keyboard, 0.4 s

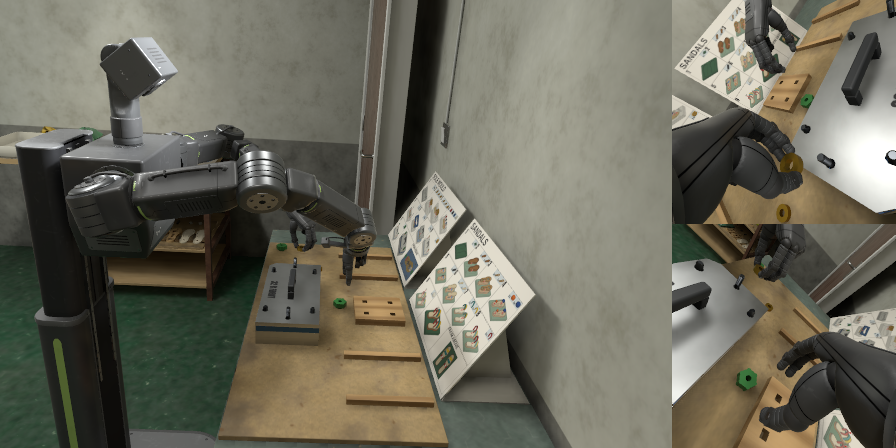R 66 585 1146, 0 100 0, -1 0 100, 44, tips 13 11 104, 20 68 105, 6 68 105, -8 34 55, -18 33 50. L -66 584 1320, 0 100 0, -88 0 48, 18, tips 13 -24 104, 20 -54 105, 6 -55 106, -8 -35 47, -18 -35 43. Base. Camera 714, 2 36 93, 100 -6 0

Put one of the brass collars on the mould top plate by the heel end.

R> x1 L> a1 r1 s3 x15
